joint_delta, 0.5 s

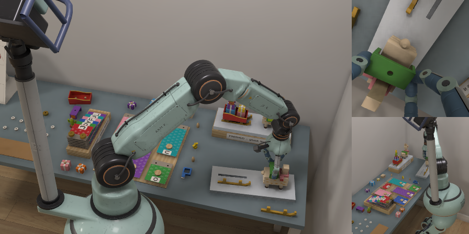R joints 58 43 83 10 50 -72, 288 -495 114, 1 1 -100, 99 12 1, 38, tips 0 -65 145, 6 5 146, -6 5 145. Torso joints 272. Base. Camera -800 -402 1354, 69 18 -70, 25 -97 -1

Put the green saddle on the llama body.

R499510501502489498485t500525500i492483491m506486493 B500500500
